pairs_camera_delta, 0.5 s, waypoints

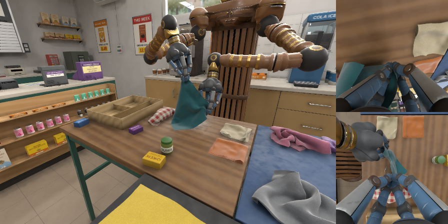R 91 -186 818, 30 94 15, -94 32 -11, 1, tips 0 -11 182, 11 1 181, 0 9 183, -10 -2 184. L 222 -11 850, -15 99 1, 99 15 2, 2, tips 0 10 181, 9 -2 183, -1 -11 183, -11 1 181. Base. Camera 391, -2 -93 -36

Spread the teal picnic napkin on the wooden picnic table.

R: position x=-13 y=+1 z=-4 rotation rx=-0.6 ry=+0.3 rz=-0.8 grip=-1 thumb thumb_x=+0 thumb_y=+22 thumb_z=-13 index index_x=-28 index_y=-1 index_z=-18 middle middle_x=-1 middle_y=-32 middle_z=-18 ring ring_x=+34 ring_y=+2 ring_z=-20 | L: position x=+4 y=-12 z=-27 rotation rx=+2.7 ry=+16.6 rz=-0.8 grip=-2 thumb thumb_x=+0 thumb_y=-21 thumb_z=-13 index index_x=-32 index_y=+2 index_z=-19 middle middle_x=+1 middle_y=+30 middle_z=-19 ring ring_x=+27 ring_y=-1 ring_z=-17
